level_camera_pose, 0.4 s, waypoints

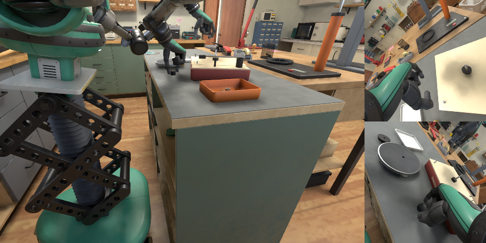R -37 175 819, 1 100 1, 69 -1 73, 21, tips 15 22 124, 15 72 125, 7 43 74, -10 41 66, -22 39 59. L 112 61 1008, -1 100 0, -94 -1 -35, 24, tips 16 -20 106, 17 -74 108, 6 -44 74, -10 -40 66, -21 -39 60. Base. Camera 1057, 1 47 88, 100 -1 0
R491544455501600501569499573021t500500500i500500500m500500500r500500500l500500500 L528515502499600500406499465024t500500500i500500500m500500500r500500500l500500500 B500500500

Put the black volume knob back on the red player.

R491545455500600502569499573021r500500499 Li500500501m500500499r500500499
